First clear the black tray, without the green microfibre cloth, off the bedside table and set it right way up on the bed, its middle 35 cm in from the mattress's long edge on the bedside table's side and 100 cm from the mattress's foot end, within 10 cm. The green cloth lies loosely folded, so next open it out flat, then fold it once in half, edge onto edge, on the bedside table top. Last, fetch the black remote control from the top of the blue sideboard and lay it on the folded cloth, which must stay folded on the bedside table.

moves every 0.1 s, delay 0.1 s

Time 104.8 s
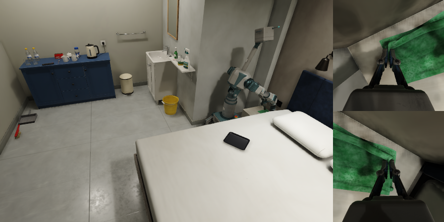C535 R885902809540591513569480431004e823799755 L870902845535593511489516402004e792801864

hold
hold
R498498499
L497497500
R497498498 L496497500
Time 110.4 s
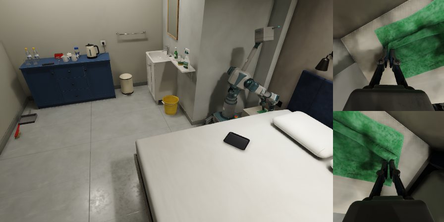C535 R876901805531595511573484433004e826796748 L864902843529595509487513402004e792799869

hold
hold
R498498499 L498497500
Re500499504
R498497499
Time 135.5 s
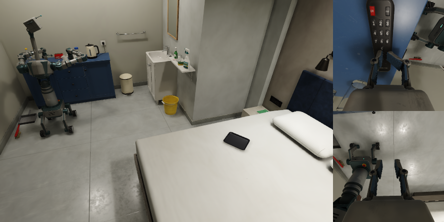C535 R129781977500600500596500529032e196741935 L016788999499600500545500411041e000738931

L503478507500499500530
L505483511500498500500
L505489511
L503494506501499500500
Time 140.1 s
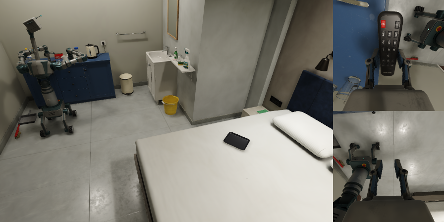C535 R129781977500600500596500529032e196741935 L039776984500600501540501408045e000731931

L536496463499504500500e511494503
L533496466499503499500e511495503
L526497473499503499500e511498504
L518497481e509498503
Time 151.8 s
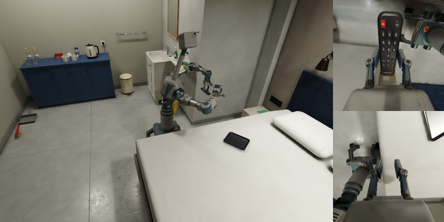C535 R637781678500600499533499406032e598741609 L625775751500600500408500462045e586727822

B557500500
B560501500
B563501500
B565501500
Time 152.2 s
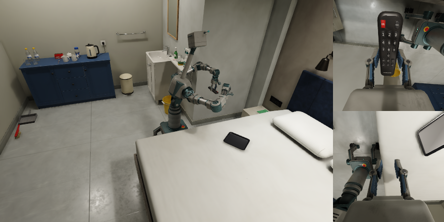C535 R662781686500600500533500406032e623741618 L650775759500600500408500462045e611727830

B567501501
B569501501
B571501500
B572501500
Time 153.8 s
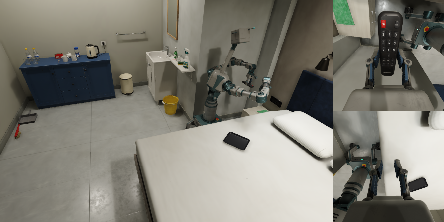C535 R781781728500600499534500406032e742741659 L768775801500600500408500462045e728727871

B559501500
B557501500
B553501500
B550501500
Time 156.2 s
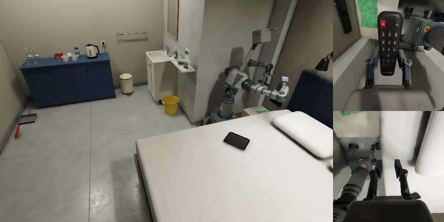C535 R836790748499600499534500406032e800755679 L823784820499600500408499461045e789746891

R498522500500500500500e507534501 L498523500e513542499
R499519501e508531502 L499519501e512537498
R499519501e508531502 L498519500e512536498
R498519500e508532502 L498519500e512536497
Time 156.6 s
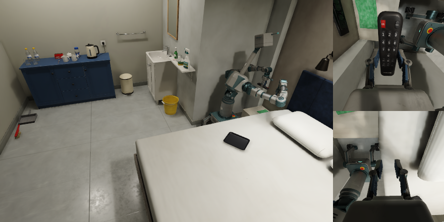C535 R836801748498600499534500406032e803769679 L823795820499600499408499461045e794763892

R498518500e508532502 L498519500e512537497
R498518501500500499500e508533503 L498518500e512537496
R499514501e509531503 L498513500e512533495
R499506500500500499500e509526504 L498506500501501499500e510524494
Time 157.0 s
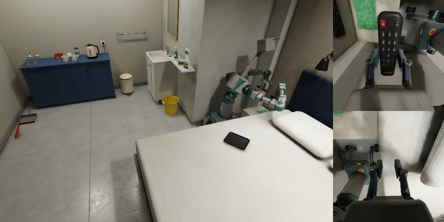C535 R836809748499600499534500406032e805783680 L823803820499600499408499461045e799779891

R498499500500500499500e507516504 L498499500e505511495
L497496500500500499500
hold
R499500501
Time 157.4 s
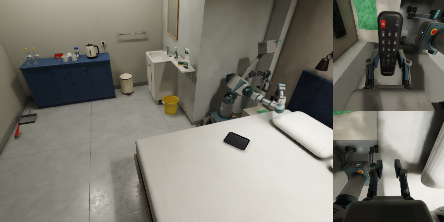C535 R835809747500600500534500406032e807786680 L822802820501600500408501461045e800781890

hold
L501502501
L504508501e499499503
L509519501e498495506
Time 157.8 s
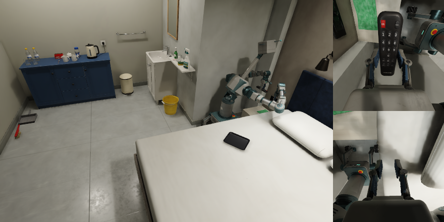C535 R836809747500600500534500406032e807787680 L823804820500600500408500461045e800781890

L515529501e497492507
L520537501e498495504
L522541502e500508501
L523544502e502520497
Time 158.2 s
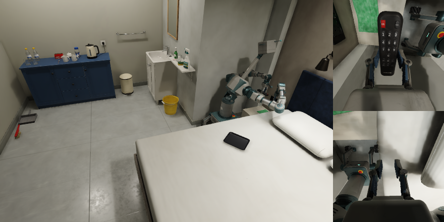C535 R836809747500600500534500406032e807787680 L832821820500600500408500462045e799780893

L523545502e503525493
L523544501e503525491
L523544501e503525489
L523545501e503525487
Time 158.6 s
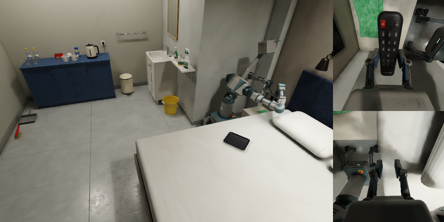C535 R836809747500600500534500406032e807787680 L842841820499600500408499462045e800790889

L523545501e502527485
L523544501e502529482
L523544501
L523545501
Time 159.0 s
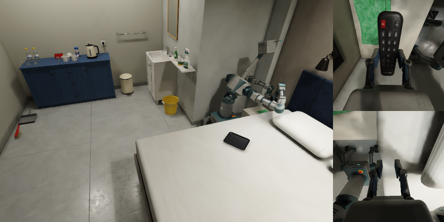C535 R836809747500600500534500406032e807787680 L853862821499600500408499462045e801801883

L523544501
L522543501
L520543501
L516541500
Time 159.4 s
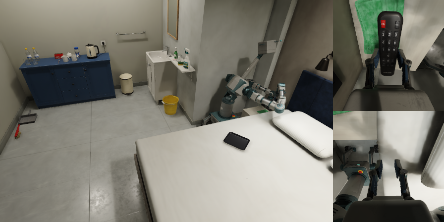C535 R836809747500600500534500406032e807787680 L863882821499600500408499462045e801810870

L510536500
L503531500
L500528500
L499524500
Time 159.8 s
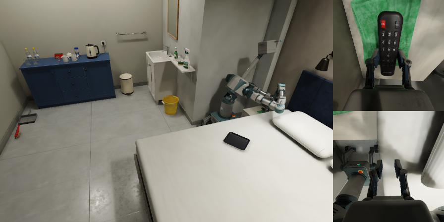C535 R836809747500600500534500406032e807787680 L866897821499600500408499462045e799817859

L498518500
L497512500
hold
L497499500
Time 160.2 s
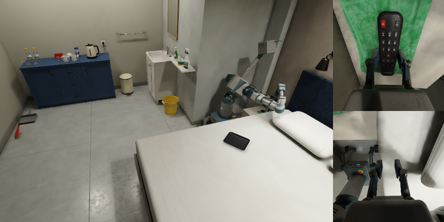C535 R836809747500600500534500406032e807787680 L866904821499600500408499462045e798820853

hold
hold
hold
hold
L496496501
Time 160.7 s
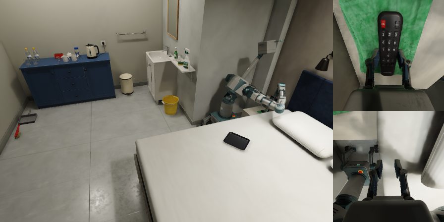C535 R836809747500600500534500406032e807787680 L866904821499600500408499462045e798820852

hold
L497496501
hold
hold
L497497501500500500510
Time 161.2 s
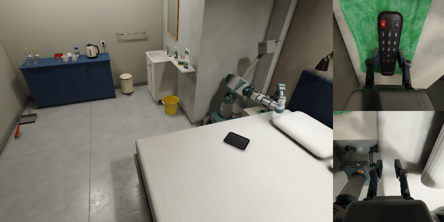C535 R836809747500600500534500406032e807787680 L866904821499600500408499461045e798820854

L497497501500500500504
L497497500500500500518
hold
hold
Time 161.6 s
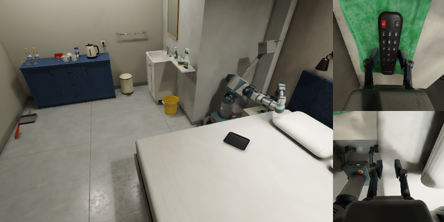C535 R836809747500600500534500406032e807787680 L866904820499600500408499462059e798819853

hold
hold
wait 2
L497490501
L497480501e504492514
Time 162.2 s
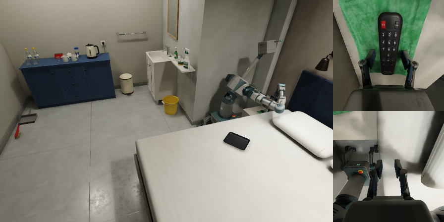C535 R836809747500600500534500406032e807787680 L865903820499600500408499461066e798819854

L496470500e506487521
L493463499e506485523
L487457497
L481453494
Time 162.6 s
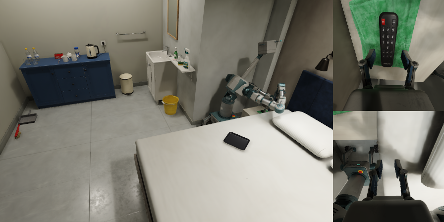C535 R836809747500600500534500406032e807787680 L864890820500600500408500462066e800812868

L476451493
L474450492
L474450492e502479515
L475451492e503478511
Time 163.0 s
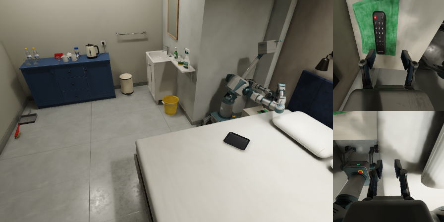C535 R836809747500600500534500406032e807787680 L856872818501600500408501462066e801807877

L479459493e502483506
L484470495
L490482497
hold
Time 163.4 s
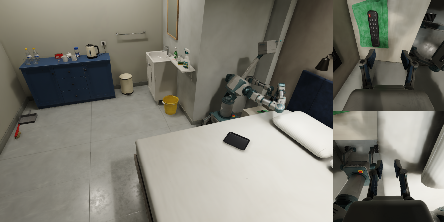C535 R836809747500600500534500406032e807787680 L847854815501600500408501462066e801798883

hold
L499498500
hold
hold
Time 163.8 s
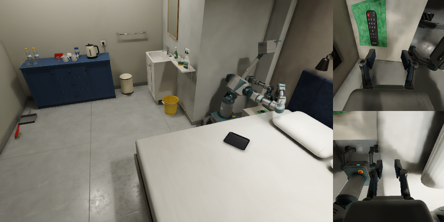C535 R836809747500600500534500406032e807787680 L846853815500600500408500461066e801798882

L500499500
L501499500
hold
hold
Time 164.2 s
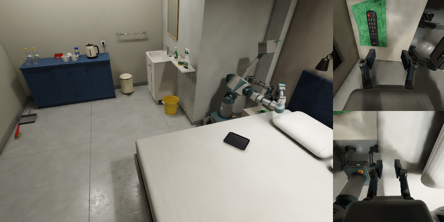C535 R836809747500600500534500406032e807787680 L847854814500600500408500462066e802798882

hold
hold
hold
hold
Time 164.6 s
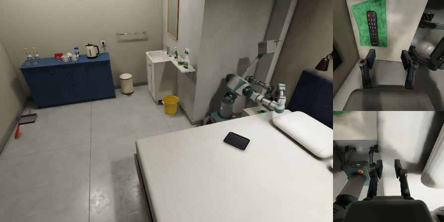C535 R836809747500600500534500406032e807787680 L847854814500600500408500462066e802798882

hold
hold
hold
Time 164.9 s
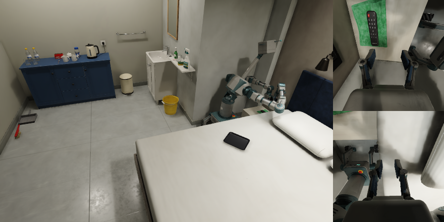C535 R836809747500600500534500406032e807787680 L847854814500600500408500462066e802798882

hold
hold
hold
hold
hold
L499499500
done
